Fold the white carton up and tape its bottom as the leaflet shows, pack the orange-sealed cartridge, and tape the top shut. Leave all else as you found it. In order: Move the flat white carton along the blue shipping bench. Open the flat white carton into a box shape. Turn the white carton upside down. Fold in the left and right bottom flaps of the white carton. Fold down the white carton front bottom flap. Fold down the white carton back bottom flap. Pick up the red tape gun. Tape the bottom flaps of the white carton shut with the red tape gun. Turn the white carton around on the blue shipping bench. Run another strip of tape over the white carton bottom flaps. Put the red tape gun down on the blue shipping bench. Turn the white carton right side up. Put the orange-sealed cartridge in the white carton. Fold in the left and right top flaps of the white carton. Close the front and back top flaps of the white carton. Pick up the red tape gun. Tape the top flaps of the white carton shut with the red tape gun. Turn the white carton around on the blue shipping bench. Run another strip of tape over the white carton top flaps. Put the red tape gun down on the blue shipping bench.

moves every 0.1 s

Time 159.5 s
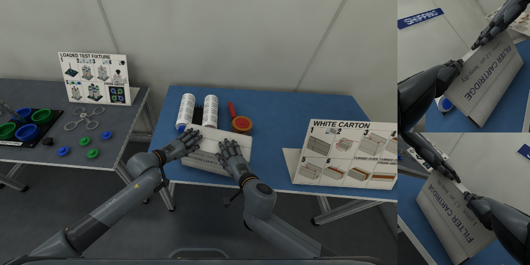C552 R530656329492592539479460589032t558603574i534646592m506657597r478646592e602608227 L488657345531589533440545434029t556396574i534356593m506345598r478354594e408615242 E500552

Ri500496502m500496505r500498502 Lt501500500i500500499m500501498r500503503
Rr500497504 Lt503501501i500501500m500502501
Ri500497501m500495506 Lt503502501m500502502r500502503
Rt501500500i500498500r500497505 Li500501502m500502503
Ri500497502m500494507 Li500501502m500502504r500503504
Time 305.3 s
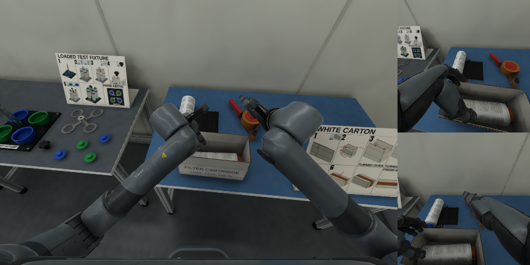C552 R532605342444580518541508591028t559603574i533643596m506653602r478644597e601608250 L500622345554584501538477410075t517499624i528408625m506408624r483408621e429618263 E500552

R510513487486517520500 L480497498489487482500
R513513489486517520500 L480497498488487482500
R516513491486517520500 L480497498488486482500
R518514492486517520500 L480498498489486482500e506506483
R520515492486517520500e486508476 L479499498489486482500e496503486
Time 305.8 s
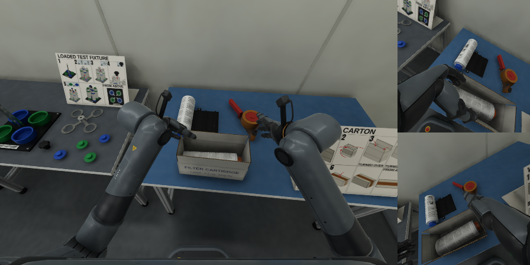C552 R540612337422558522556550566028t559603574i533643596m506653602r478644597e592616235 L490619344580560502545444430075t517499624i528408625m506408624r483408621e433622253 E500552

R523516493486517520500 L479498498488486482500e495502487
R526517494486517521500 L480497498488487482500e498502486
R526517495487516519500 L482498498490488483500e494501487
R516510497492510511500 L489499498494492490500e493500492
Le497500497
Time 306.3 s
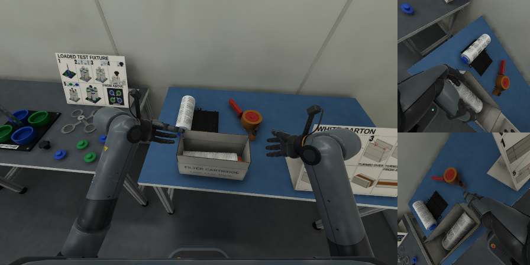C552 R550618335413538532549578540028t559603574i533643596m506653602r478644597e584619225 L482617344592538511538423450075t517499624i528408625m506408624r483408621e430623246 E500552

R501500500
R500500500500500500500 L500500501500500500500
R500500500
hold
Lt516493501i501491498m500496501r500499500
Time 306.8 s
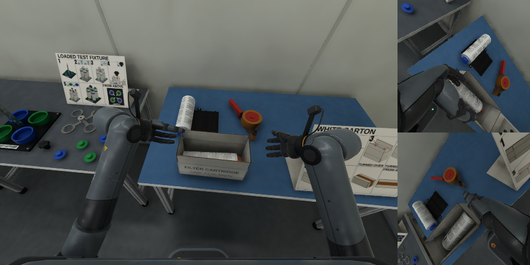C552 R551618334413538532549578539028t559603574i533643596m506653602r478644597e584619225 L481617344592538511538422450075t517499624i528408625m506408624r483408621e430623246 E500552

Lt545467495i503476492m500483500r499491499
Lt557441479i504466485m500462493r497472494
Lt539422460i504463478m500453484r496463487
Lt501426455m500459479r496461479
Lt485452469m500480487r497475482
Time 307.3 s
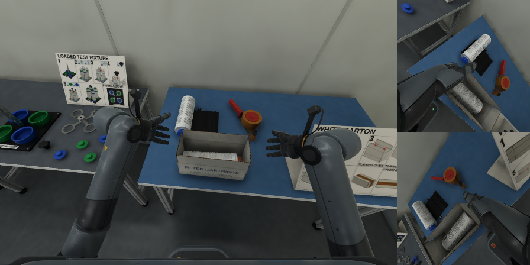C552 R551618334413538532549578539028t559603574i533643596m506653602r478644597e584619225 L481617344592538511539422450036t574411582i533363603m506354608r479365605e430623246 E500552

Li501492492m500489490r499487489
Lr499495495
R500501499500498499500 L500501500t493496498
R498505495501489493500 L501505499
R497510490501479488500 L501510499501500500500
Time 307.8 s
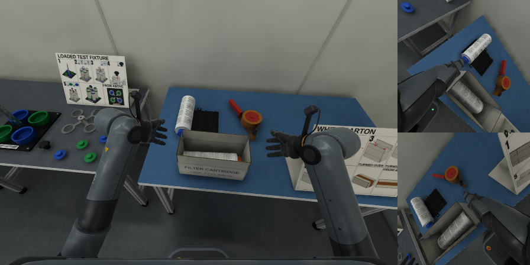C552 R550620333413544523550574545028t559603574i533643596m506653602r478644597e586618226 L482619343592538511539422450028t558397574i533357596m506347602r478356597e430623246 E500552

R498513488501474486500 L501511499502500500500
R499513488502473485500 L501511499
R501513488502473485500 L501512499501500500500
R503512488502474486500 L501511499502500500500
R505512489501474486500 L501511499
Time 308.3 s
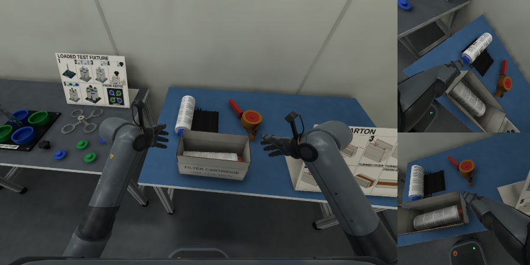C552 R551628325428567484539559571028t559603574i533643596m506653602r478644597e599611230 L482625343592538512539424447028t558397574i533357596m506347602r478356597e430623241 E500552

R506512490501474485500 L501512498501499499500
R507511491502474485500 L501512499502500499500
R509511491502474486500 L500511499
R511511492502474487500 L499509498502501499500
R512510493503475488500 L498508497503503498500
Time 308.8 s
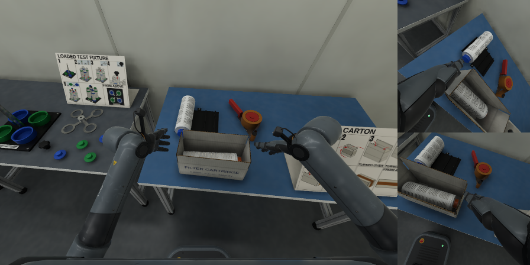C552 R557636319464584459513548587028t559603574i533643596m506653602r478644597e609603235 L482631342593536513536425444028t558397574i533357596m506347602r478356597e430623237 E500552

R513508494504476490500 L496507495504505497500
R513508495505476491500 L495506494505507496500
R515508496505476493500 L494504494506509495500
R516507497505476494500 L493503494507510494500
R516506499506477496500 L491502494507512494500
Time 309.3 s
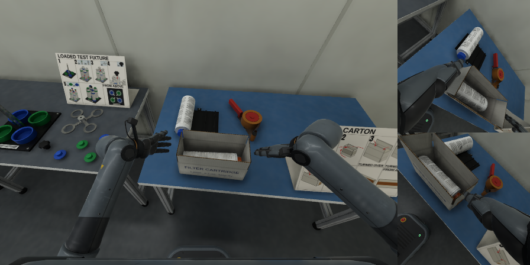C552 R566640317497591459478540589028t559603574i533643596m506653602r478644597e615595235 L480633339596526500520430431028t558397574i533357596m506347602r478356597e426622232 E500552

R517507500506477497500 L489502493508514493500
R517507501506477499500 L487502493509516492500
R517507502507477501500 L485502494510518491500
R518506504507478502500 L483501496511520490500
R518507505507478504500 L482500498512522489500
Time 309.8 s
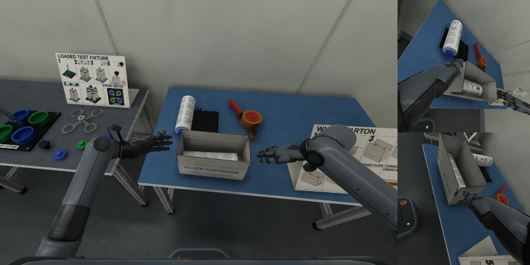C552 R577644319512596473442528576028t559603574i533643596m506653602r478644597e619589231 L472634335595513471483444419028t558397574i533357596m506347602r478356597e419620236 E500552

R516507507507478505500 L481501500512523488500
R515508508507479506500 L481502503513524488500
R514507510506479506500 L482503506513524488500
R514507511506478506500 L482503508513524488500
R512508512507478506500 L484504511513525488500
